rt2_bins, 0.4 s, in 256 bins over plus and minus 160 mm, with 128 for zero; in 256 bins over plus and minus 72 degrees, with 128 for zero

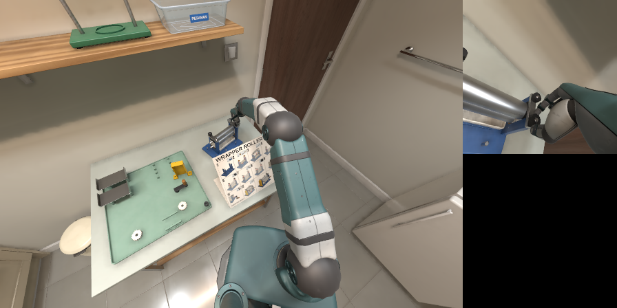R 722 312 161, 8 -11 -99, 82 57 1, 7, tips 10 31 124, 19 63 125, 7 44 66. Base. Camera 13 189 803, 59 13 -80, 21 -98 0

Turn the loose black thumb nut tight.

0 128 127 128 143 138 105 255 129 126 129 127 131 130 128 129 126 128 128 128
